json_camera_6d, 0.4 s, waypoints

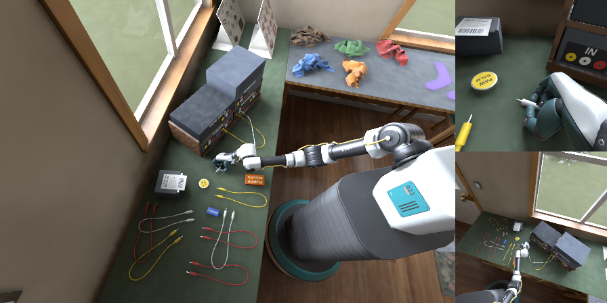R -53 105 1147, -31 77 55, -83 -50 23, 0, tips 18 35 105, 19 56 107, 7 44 67, -10 40 59, -21 40 53. Base. Camera 1054, 3 -48 -88
{"arm": {"position": [-0.053, 0.105, 1.147], "rotation": [-0.458, 0.387, -0.800, -0.833, -0.502, 0.234], "gripper": 0.000, "thumb": [0.018, 0.035, 0.105], "index": [0.019, 0.056, 0.107], "middle": [0.007, 0.044, 0.067], "ring": [-0.010, 0.040, 0.059], "little": [-0.021, 0.040, 0.053]}, "base": [0.000, 0.000, 0.000]}

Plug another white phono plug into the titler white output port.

{"arm": {"position": [-0.047, 0.080, 1.116], "rotation": [-0.572, 0.275, -0.773, -0.728, -0.605, 0.323], "gripper": 0.000, "thumb": [0.018, 0.040, 0.103], "index": [0.020, 0.050, 0.104], "middle": [0.007, 0.044, 0.063], "ring": [-0.010, 0.042, 0.057], "little": [-0.021, 0.041, 0.051]}, "base": [0.000, 0.000, 0.000]}
